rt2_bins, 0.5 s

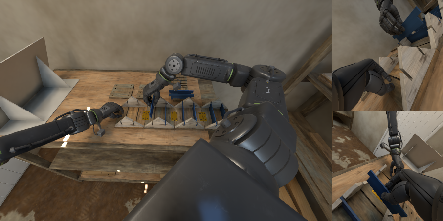R 422 -277 110, -5 6 -100, 57 82 2, 0, tips 13 33 104, 18 47 105, 4 44 105, -11 41 102, -24 42 91. L 534 -163 37, 10 -41 -91, -22 88 -42, 0, tips 13 -30 104, 13 -49 105, 5 -37 62, -8 -34 56, -18 -33 50. Base. Head -44 50. Camera 107 -55 527, 45 -44 -77, -70 -72 0

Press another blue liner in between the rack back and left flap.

0 130 128 117 129 124 132 255 128 128 128 128 128 128 128 128 128 128 128 128 128 128 128 128 128 128 128 128 128 216 128 128 128 128 128 128 128 128 128 128 128 128 128 128 128 128 128 128 128 128
